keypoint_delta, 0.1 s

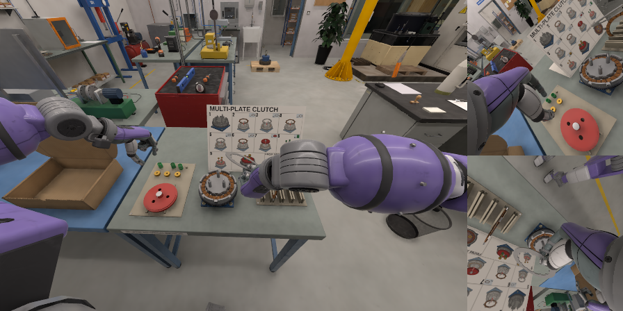R 46 348 293, -22 36 91, -31 86 -42, 0, tips 15 41 124, 22 53 125, 5 52 125, -10 43 55. L -283 365 364, -1 100 0, -45 -1 -89, 22, tips 15 -21 125, 15 -72 126, 6 -43 74, -10 -40 66. Base. Head 14 45. Camera 1437, 0 70 71, 100 0 0

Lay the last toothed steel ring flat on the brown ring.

R475523505482483500486494498t503529485i498485493m500486491r500500500 L500500500502500504498499496t500500499i500499499m500500500r500500500 B500500500
